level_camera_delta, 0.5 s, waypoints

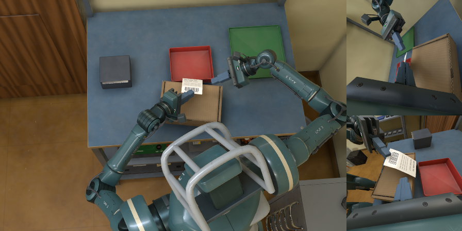R 168 1463 650, -81 57 -15, -18 1 98, 0. L 74 1444 589, 70 37 62, -5 88 -47, 0. Base. Camera 2466, 1 94 33, 100 -1 0

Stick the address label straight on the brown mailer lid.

R452513494500499500501 L497555457500500500500 B500500500
